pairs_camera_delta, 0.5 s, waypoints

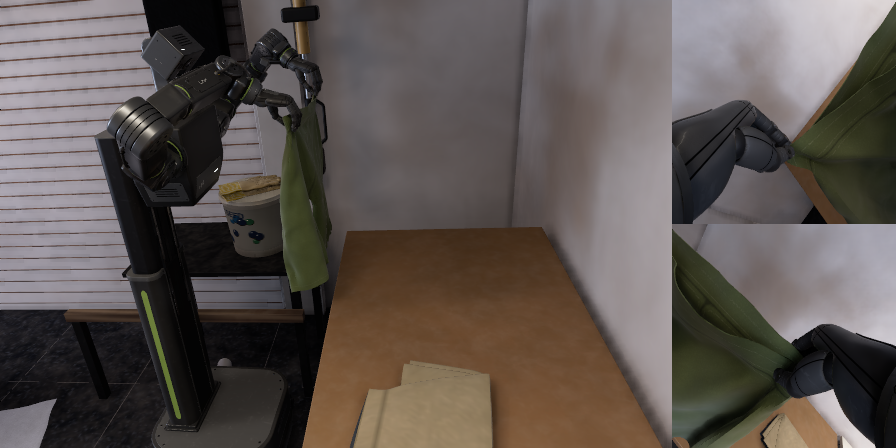R -115 -243 1303, 33 83 45, 93 -38 0, 0, tips 15 42 101, 18 53 105, 3 48 104, -10 46 102, -23 48 92. L -69 -403 1592, 31 90 30, -84 11 53, 0, tips 14 -41 102, 14 -48 106, 4 -41 103, -10 -39 102, -23 -41 92. Base. Camera 888, -8 -90 -43

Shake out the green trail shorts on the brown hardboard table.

R: position x=+0 y=+0 z=-1 thumb thumb_x=+0 thumb_y=+12 thumb_z=-7 index index_x=-1 index_y=-14 index_z=-5 middle middle_x=+1 middle_y=-4 middle_z=-2 ring ring_x=+0 ring_y=+1 ring_z=+0 little little_x=+0 little_y=+0 little_z=+0 | L: position x=+0 y=+0 z=-1 thumb thumb_x=+2 thumb_y=-17 thumb_z=-9 index index_x=+2 index_y=+17 index_z=-7 middle middle_x=+0 middle_y=+3 middle_z=-1 ring ring_x=+0 ring_y=-1 ring_z=+0 little little_x=+0 little_y=+0 little_z=+0 | base forward=+0 left=+0 turn_left=+0.0
